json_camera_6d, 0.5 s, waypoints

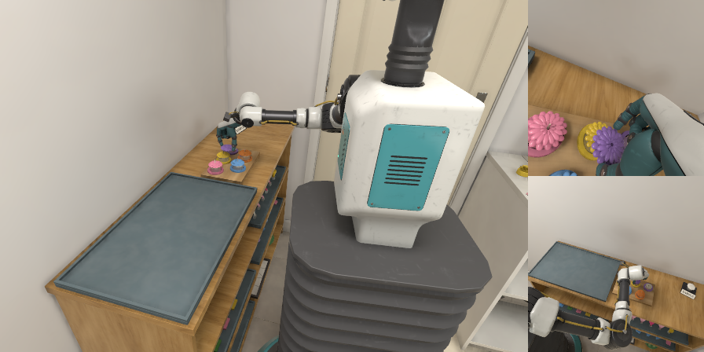R -154 -127 1258, -5 85 52, -80 -35 49, 34, tips 15 11 125, 15 76 125, 6 44 66, -10 41 59, -22 40 54. Base. Camera 650, 4 -85 -52
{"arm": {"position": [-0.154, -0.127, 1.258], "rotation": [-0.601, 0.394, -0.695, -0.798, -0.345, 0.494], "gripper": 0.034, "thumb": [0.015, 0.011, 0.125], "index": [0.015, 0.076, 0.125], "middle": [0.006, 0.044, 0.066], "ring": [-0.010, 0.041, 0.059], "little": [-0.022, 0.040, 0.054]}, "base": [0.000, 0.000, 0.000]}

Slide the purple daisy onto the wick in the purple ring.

{"arm": {"position": [-0.147, -0.170, 1.337], "rotation": [-0.819, 0.273, -0.504, -0.572, -0.451, 0.685], "gripper": 0.020, "thumb": [0.016, 0.017, 0.125], "index": [0.016, 0.071, 0.124], "middle": [0.006, 0.045, 0.066], "ring": [-0.010, 0.041, 0.059], "little": [-0.021, 0.040, 0.054]}, "base": [0.000, 0.000, 0.000]}
